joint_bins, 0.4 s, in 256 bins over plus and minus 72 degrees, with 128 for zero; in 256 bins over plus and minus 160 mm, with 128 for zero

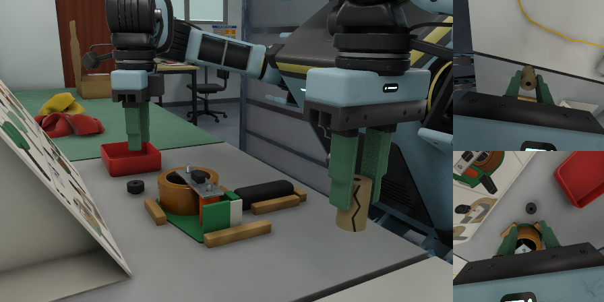R joints 139 20 -88 89 -78 97 -84, 538 -65 107, 1 1 -100, -45 -89 -1, 46. L joints 153 70 -93 126 -69 102 -27, 397 314 132, 1 0 -100, 100 7 1, 29. Torso joints 260. Base. Camera 656 579 279, -39 -87 -29, -91 40 1

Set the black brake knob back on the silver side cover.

120 132 126 131 121 123 103 106 128 128 128 128 128 128 128 0 128 128 128 128
